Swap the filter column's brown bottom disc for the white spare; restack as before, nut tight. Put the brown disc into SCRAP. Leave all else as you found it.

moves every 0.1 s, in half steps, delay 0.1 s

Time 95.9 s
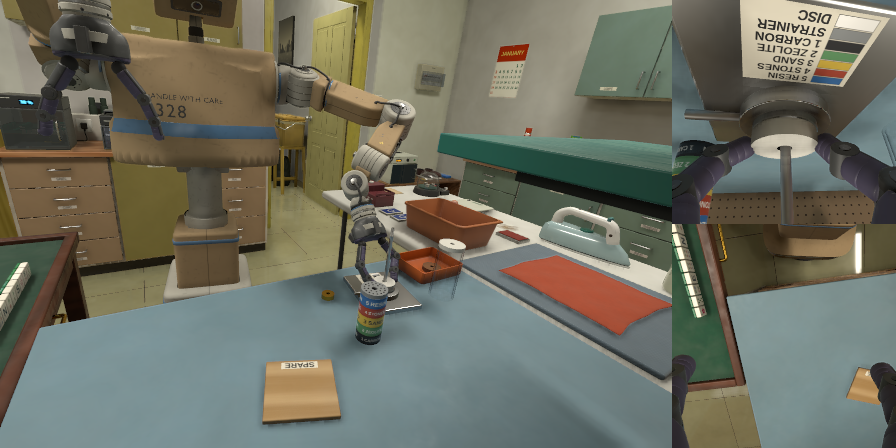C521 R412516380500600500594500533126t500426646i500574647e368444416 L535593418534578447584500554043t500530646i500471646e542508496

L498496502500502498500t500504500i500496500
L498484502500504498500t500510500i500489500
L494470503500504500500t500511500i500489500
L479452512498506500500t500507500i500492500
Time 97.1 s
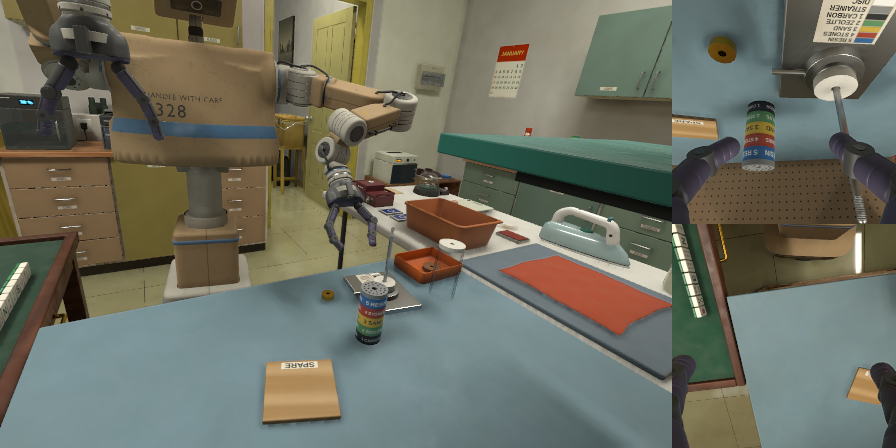C521 R412516380500600500594500533126t500426646i500574647e368444415 L517571418529573439590501543066t500542646i500459646e542501489

L507464398496508498500
L511482405496508500500
L513502419e485506469
L511516445496502498500e488510475
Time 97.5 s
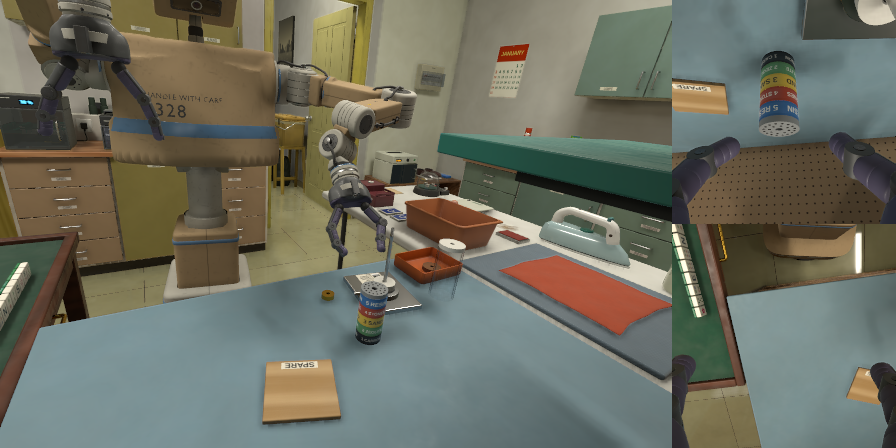C521 R412516380500600500594500534126t500426646i500574647e368444415 L519566397526572436593500538066t500542646i500459646e538500481

L507516470
L503510490
hold
L498498502
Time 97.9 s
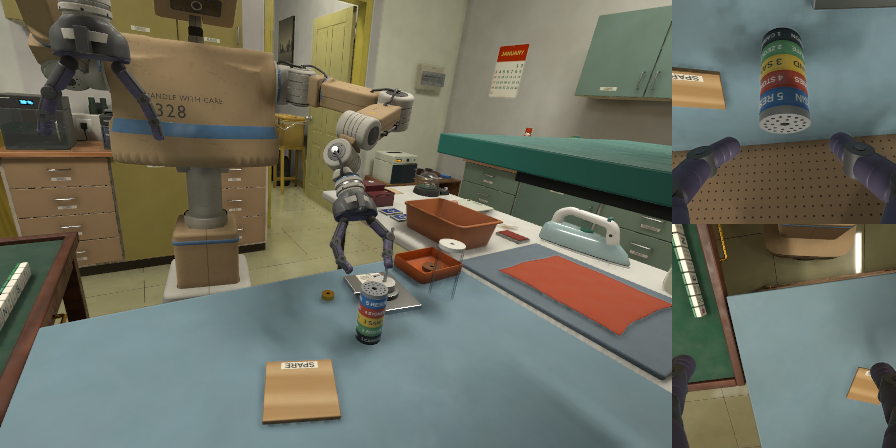C521 R412516380500600500594500533126t500426646i500574647e368444416 L521569389526571434593500537066t500542646i500459646e536501477

hold
L498498502
L500504496
L503512488
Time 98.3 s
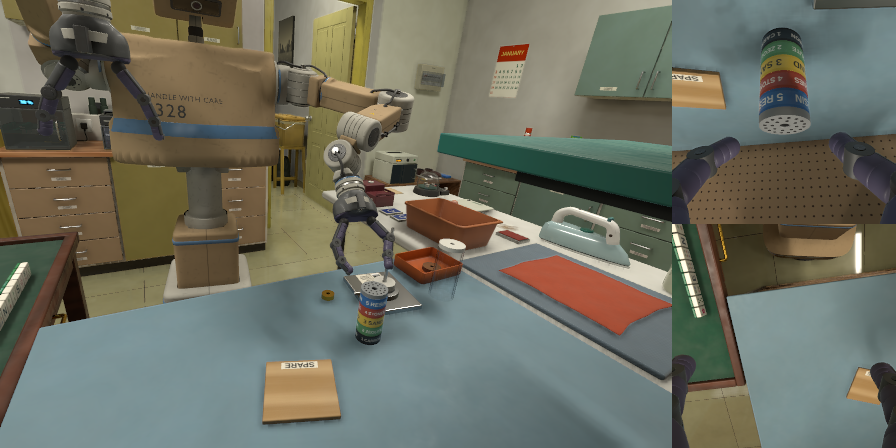C521 R412516380500600500594500533126t500426646i500574647e368444416 L522569388526571434593500537066t500542646i500459646e536501477

L506522478
L508528475
L508524479
L503516484
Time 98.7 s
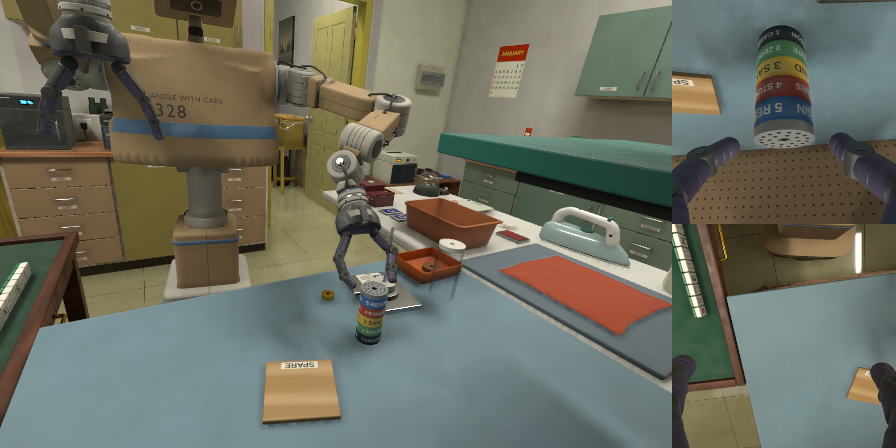C521 R412516380500600500594500533126t500426646i500574647e368444416 L524575384526571434593500537066t500542646i500459646e535504475

L501506492
L498500500
hold
hold
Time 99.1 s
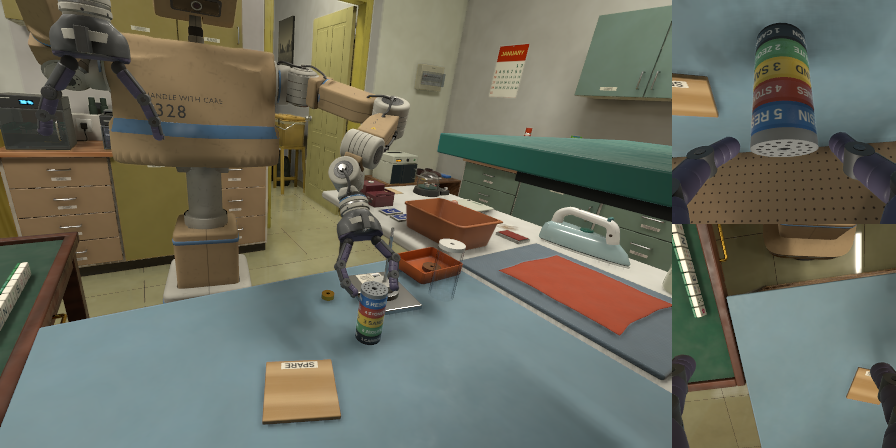C521 R412516380500600500594500534126t500426646i500574647e368444416 L524577382526571434593500537066t500542646i500459646e534505474

Lt500494500i500506500
Lt500488500i500512500
Lt500488500i500512500
L498496502t500499500i500502500
Lt500495499i500507499
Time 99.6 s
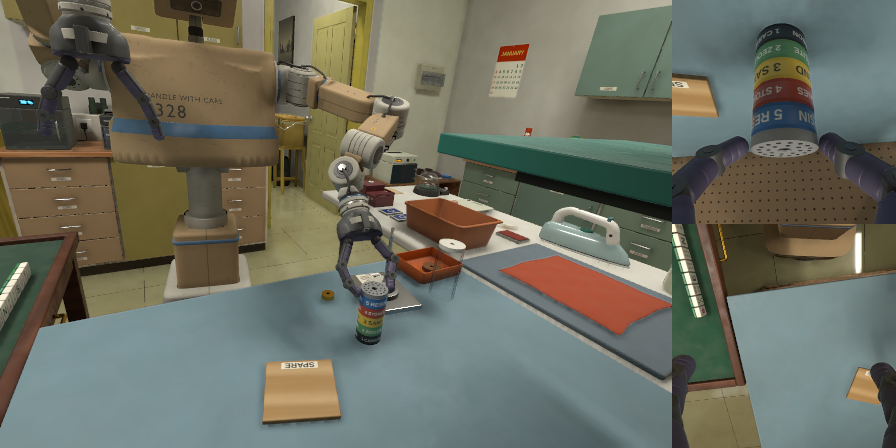C521 R412516380500600500594500533126t500426646i500574647e368444416 L524577382526571434593500537048t500532646i500468647e534505474

Lt500492498i500512497
L498494502t500489498i500515497
L498484502
L497470506
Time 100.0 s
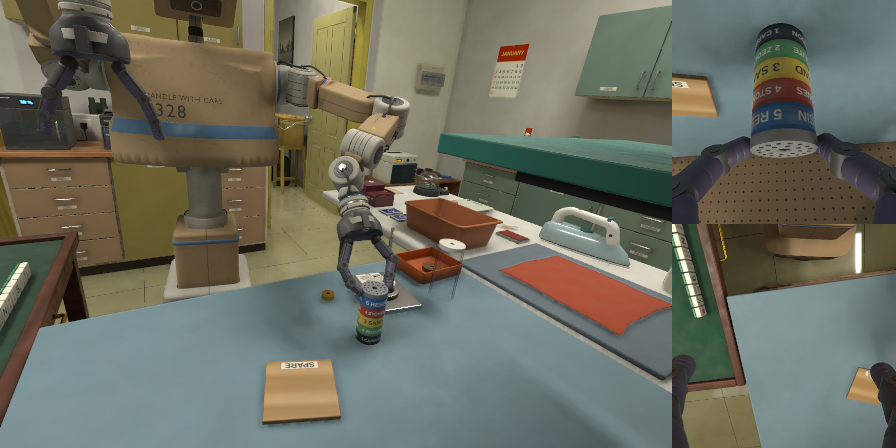C521 R412516380500600500594500533126t500426646i500574647e368444416 L524577382526571434593500537044t500531646i500470646e534505474

L504454520500498500500
L510440541500494500500
L515430560500490500500
L521428576502486500500e525460538
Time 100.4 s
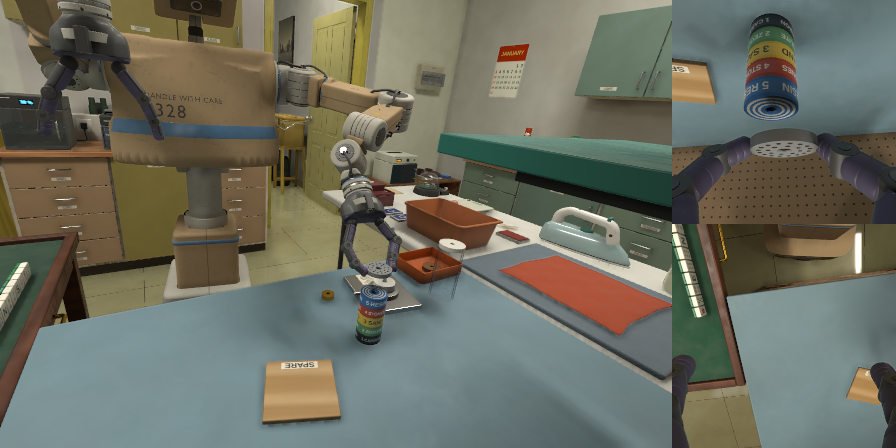C521 R412516380500600500594500533126t500426646i500574647e368444416 L526567388528570435592500539044t500530646i500470646e537501477

L524438589502486500500e522458546
L528452593500486500500
L528470593500486500500
L526484587502486500500
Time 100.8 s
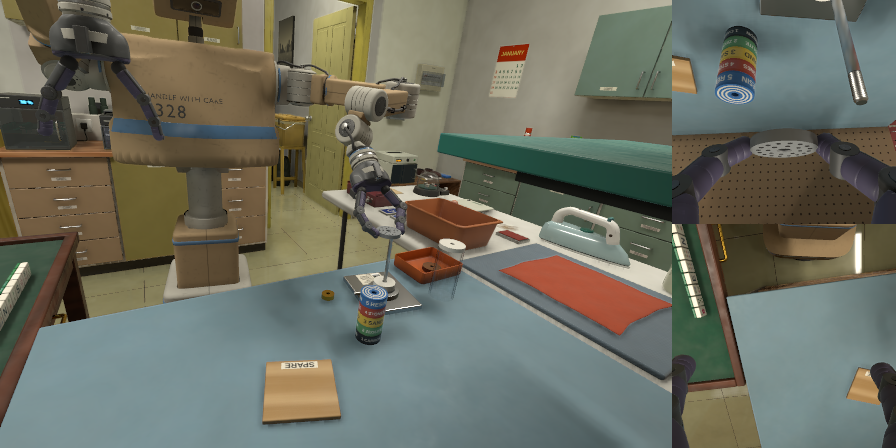C521 R412516380500600500594500533126t500426646i500574647e368444416 L532555406534570437588501548044t500530646i500470646e542494489

L516492564
L510496541502494498500
L504498520
hold
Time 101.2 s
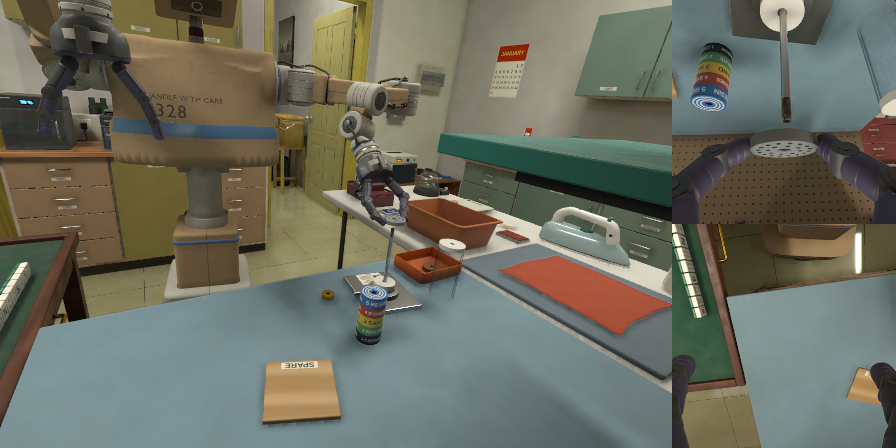C521 R412516380500600500594500533126t500426646i500574647e368444416 L535555418537571440585500553044t500530646i500470646e544493498

hold
hold
L496504502
L496514502
L498518502
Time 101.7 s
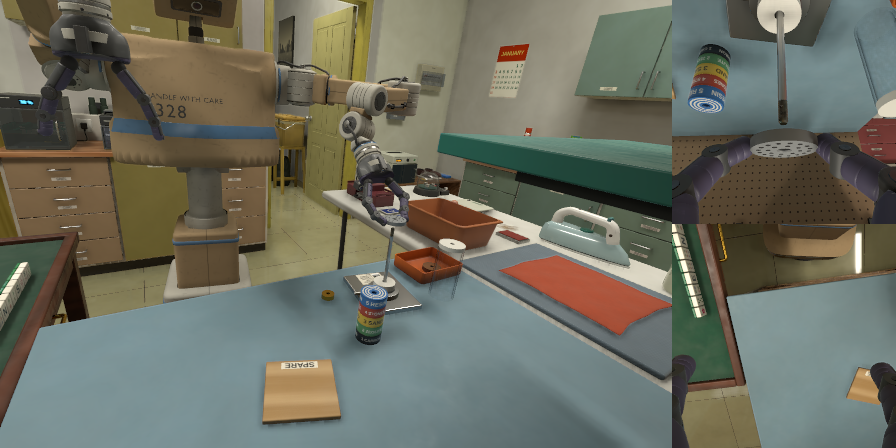C521 R412516380500600500594500533126t500426646i500574647e368444416 L536555418538571440585500553044t500530646i500470646e544493498

L498518502
L496524504
L496534502
L496556502
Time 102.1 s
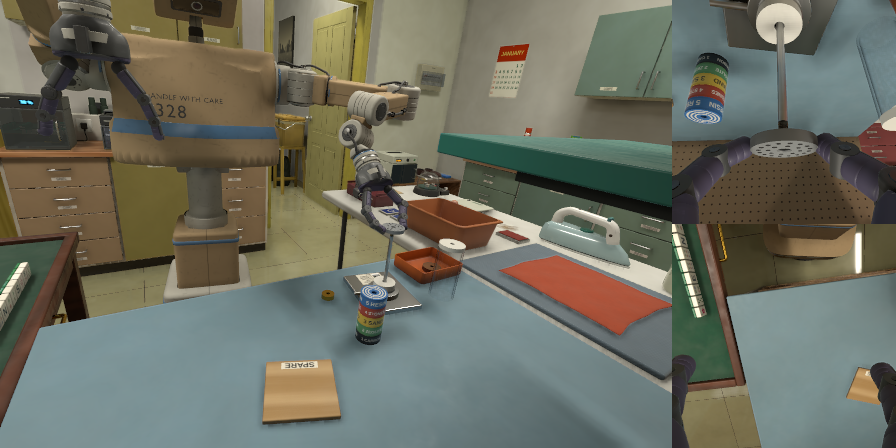C521 R412516380500600500594500533126t500426646i500574647e368444416 L536560418538571440585500553044t500530646i500470646e544496499

L496576502
L496590502
L498592502e494542503
L498580504e492534497
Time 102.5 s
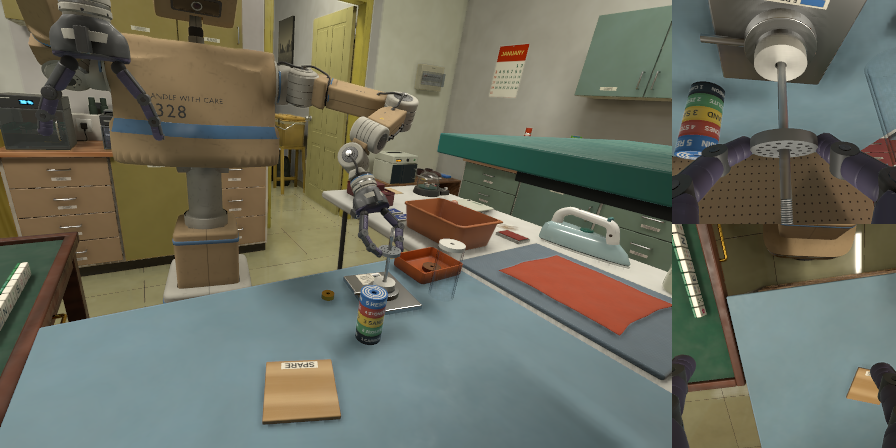C521 R412516380500600500594500533126t500426646i500574647e368444416 L536576418538571441584499553044t500530646i500470646e544503500

L498560504e493526493
L496538502
L496520502
L496506502
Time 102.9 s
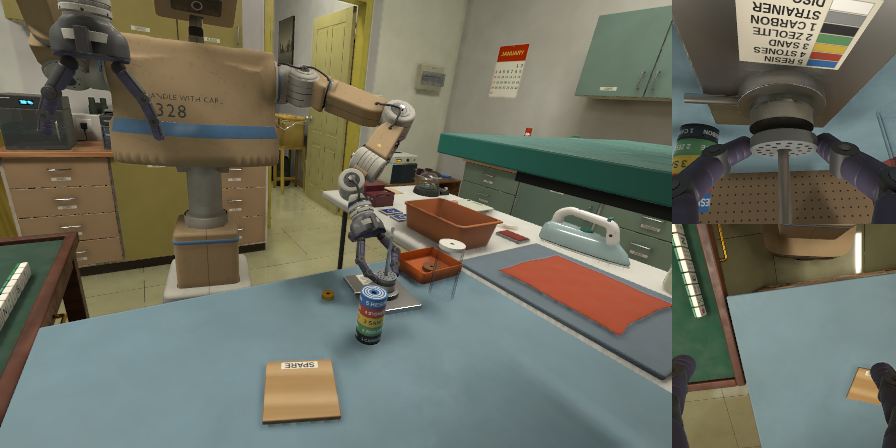C521 R412516380500600500594500533126t500426646i500574647e367444415 L536590418538571441585499553044t500530646i500470646e542509500

hold
hold
hold
L498498500500498500500t500495499i500507499
